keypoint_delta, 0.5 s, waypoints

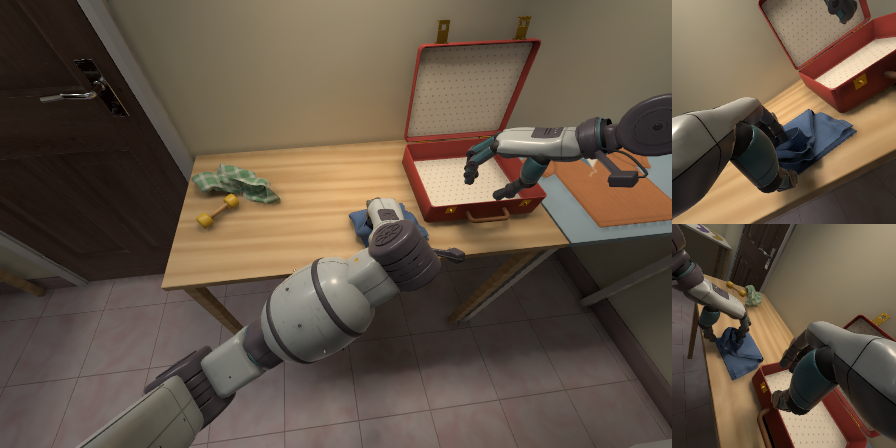R 323 428 418, -14 99 10, -77 -17 62, 44, tips 21 26 153, 30 90 155, 6 91 154. L 107 554 370, -2 97 22, 10 22 -97, 54, tips 21 -20 153, 30 -95 155, 6 -95 154. Base. Head -6 54. Camera 599, 0 81 59, 100 0 0

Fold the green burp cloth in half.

R500500500503501497497499503t500499500i500500499m500500500 L499498504502498490502507483t500500500i500500500m500499500 B500500500
